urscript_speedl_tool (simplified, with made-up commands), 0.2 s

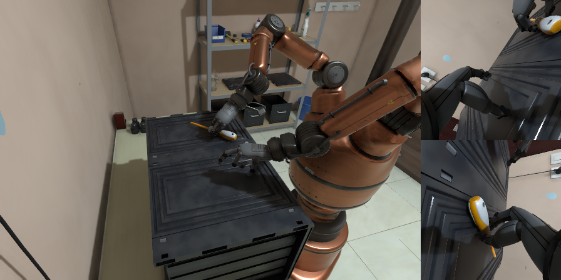R 27 453 683, -42 87 27, -55 -1 -83, 15, tips 13 25 104, 19 52 105, 6 53 105, -8 36 47. L 78 445 483, -40 91 6, 90 41 -13, 81, tips 13 5 104, 20 -89 104, 5 -89 105, -9 -33 55. Camera 788, 0 59 81, 100 -1 0

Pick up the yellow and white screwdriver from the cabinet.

right: speedl(in_tool([0.009, 0.001, 0.016, 0.00, 0.00, 0.00]), a=5)
right: rq_move(253)
right: set_thumb([-0.003, -0.041, 0.010])
right: set_index([0.005, 0.026, 0.006])
right: set_middle([0.001, 0.019, 0.004])
right: set_ring([0.000, 0.000, 0.000])
left: speedl(in_tool([0.000, 0.000, 0.000, 0.00, 0.00, 0.00]), a=5)
left: rq_move(0)
left: set_thumb([0.000, 0.000, 0.000])
left: set_index([0.000, 0.000, 0.000])
left: set_middle([0.000, 0.000, 0.000])
left: set_ring([0.000, 0.000, 0.000])
